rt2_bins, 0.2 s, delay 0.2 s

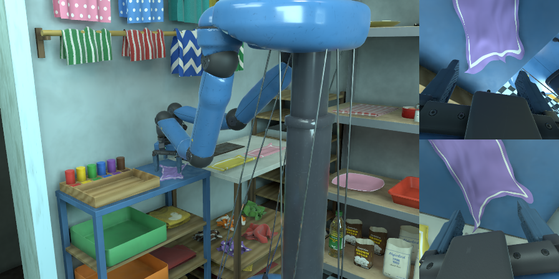R 623 -69 782, -2 5 -100, 87 49 1, 89. L 514 72 779, 2 -6 -100, -89 -47 1, 94. Base. Camera -752 1151 1323, 66 -71 -24, -73 -68 -1

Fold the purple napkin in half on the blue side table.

0 119 130 131 132 129 102 14 133 128 129 124 125 101 0 128 128 128
